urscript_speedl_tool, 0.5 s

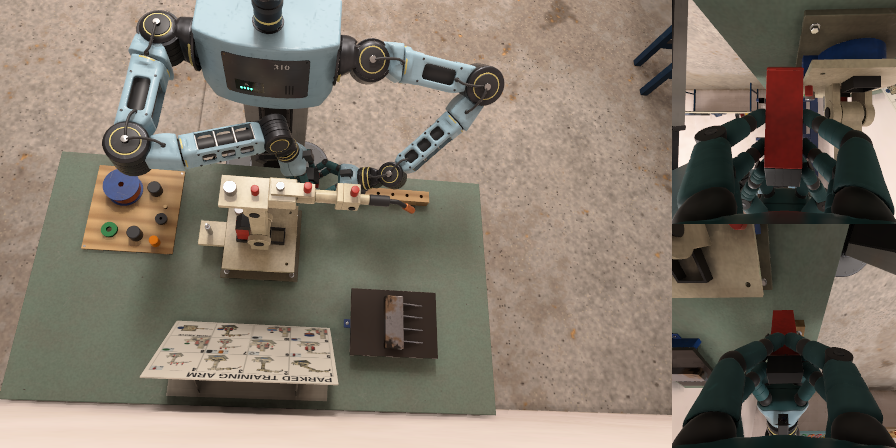R 38 1133 529, 34 94 -1, 4 0 100, 0, tips 19 -6 130, 19 8 130, -19 25 131, -19 -24 131. L 65 1173 528, -90 43 6, -7 -1 -100, 30, tips 18 23 130, 19 -23 130, -19 -23 130, -19 23 130. Base. Camera 1325, 10 94 33, 99 -11 0

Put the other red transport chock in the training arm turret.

speedl(in_tool([0.000, 0.000, -0.005, 0.00, 0.00, 0.00]), a=5) # right
rq_move(125) # right
set_thumb([0.000, -0.067, 0.002]) # right
set_index([0.000, 0.069, 0.003]) # right
set_middle([0.000, 0.030, 0.002]) # right
set_ring([0.000, -0.033, 0.002]) # right
speedl(in_tool([0.000, 0.000, 0.000, 0.00, 0.00, 0.00]), a=5) # left
rq_move(221) # left
set_thumb([0.000, 0.000, 0.000]) # left
set_index([0.000, 0.000, 0.000]) # left
set_middle([0.000, 0.000, -0.002]) # left
set_ring([0.000, 0.000, 0.000]) # left
set_base([0.000, 0.000, 0.000])
